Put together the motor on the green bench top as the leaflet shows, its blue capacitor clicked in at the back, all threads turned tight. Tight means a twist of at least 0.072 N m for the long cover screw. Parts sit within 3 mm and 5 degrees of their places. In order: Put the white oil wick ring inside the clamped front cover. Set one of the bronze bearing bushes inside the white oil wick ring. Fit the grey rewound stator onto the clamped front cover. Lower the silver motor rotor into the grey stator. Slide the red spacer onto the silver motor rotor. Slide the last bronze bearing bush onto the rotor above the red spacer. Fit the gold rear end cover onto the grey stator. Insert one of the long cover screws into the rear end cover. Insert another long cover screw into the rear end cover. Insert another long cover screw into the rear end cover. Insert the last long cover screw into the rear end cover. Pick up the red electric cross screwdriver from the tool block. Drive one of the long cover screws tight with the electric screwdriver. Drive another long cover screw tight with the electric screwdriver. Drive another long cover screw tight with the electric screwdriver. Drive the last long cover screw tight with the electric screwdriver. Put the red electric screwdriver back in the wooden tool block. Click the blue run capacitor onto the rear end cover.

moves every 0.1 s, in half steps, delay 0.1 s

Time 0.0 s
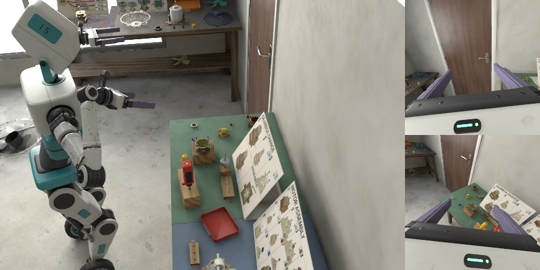C538 R428738618565551556569490428128e387756527 L381739777594508532533497405128e280798760

hold
B503500498
B512500493
B525500487
B537499481
B546499476
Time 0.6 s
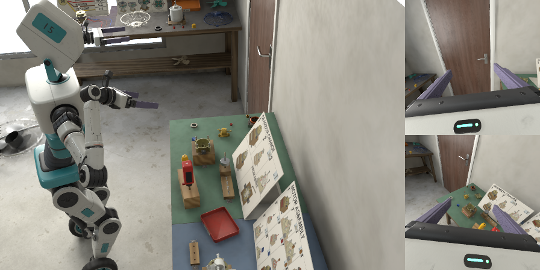C538 R435738618567551553566490426128e392756528 L395739778595508529529497404128e293798765

L504500499 B553499472
B559498469
R502502499 B563498467
B563498467
B561498468
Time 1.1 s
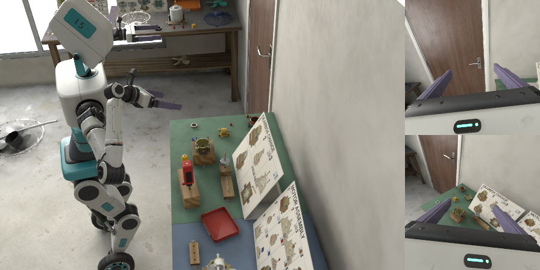C538 R465739614574551544556490418128e409757531 L446739779598508516516497401128e339798779

B557498470
B550499473
B541499477
B531499483
R498498501 L496498500 B520500489
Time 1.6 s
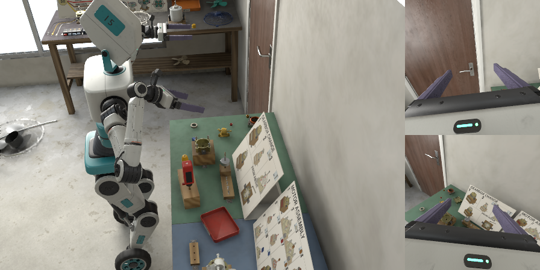C538 R483739610577551538549490413128e421757531 L478739775599508508508497400128e376798785

R498498501 B509500495
B501500491
B499500478
B500500461
R501500497 L504502499 B500500447
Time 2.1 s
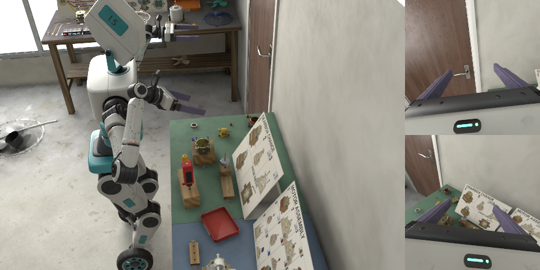C538 R481738602580551532542490410128e413756529 L488739768600508500501497400128e387798785

R499500498 B500500438
L499498498 B501500435
B501500438
B500500445
B500500456
